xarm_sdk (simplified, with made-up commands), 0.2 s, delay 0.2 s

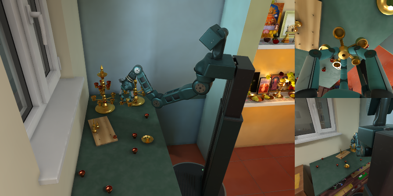R 581 -79 202, -1 1 -100, -91 -41 0, 27, tips 0 -23 151, 19 11 151, -18 10 151. Base. Camera 184 1200 1019, 17 -84 -51, -98 -21 3
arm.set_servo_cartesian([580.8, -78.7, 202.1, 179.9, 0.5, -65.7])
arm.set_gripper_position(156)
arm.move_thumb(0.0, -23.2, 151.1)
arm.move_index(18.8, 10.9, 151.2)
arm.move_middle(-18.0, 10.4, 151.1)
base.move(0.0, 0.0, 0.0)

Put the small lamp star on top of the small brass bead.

arm.set_servo_cartesian([581.8, -177.1, 243.2, 179.6, 0.3, -75.8])
arm.set_gripper_position(71)
arm.move_thumb(0.0, -9.9, 144.9)
arm.move_index(1.7, 0.8, 142.0)
arm.move_middle(-1.0, 1.4, 142.1)
